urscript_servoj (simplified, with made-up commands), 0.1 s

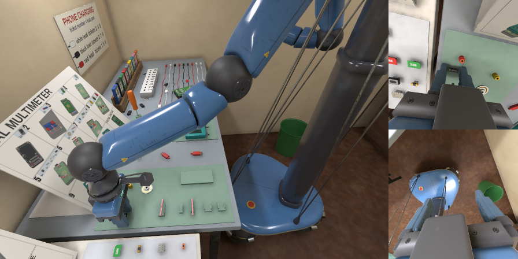R joints 10 -26 131 0 -105 -10, 265 -250 99, 0 0 -100, 0 -100 0, 94. L joints 48 31 49 0 -81 -23, 431 608 14, 0 0 -100, 42 -91 0, 30. Torso joints 757. Base. Camera 153 751 509, 30 -70 -65, -93 -36 -4
right: servoj([0.1777, -0.4615, 2.2921, -0.0049, -1.8295, -0.1773])
right: rq_move(1)
left: servoj([0.8413, 0.5439, 0.8629, 0.0008, -1.4089, -0.4051])
left: rq_move(174)
set_torso([0.757])
set_base([0.000, 0.000, 0.0000])

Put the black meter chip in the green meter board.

left: servoj([0.8392, 0.5396, 0.8680, -0.0040, -1.4058, -0.4024])
left: rq_move(212)
set_base([0.000, 0.000, 0.0003])
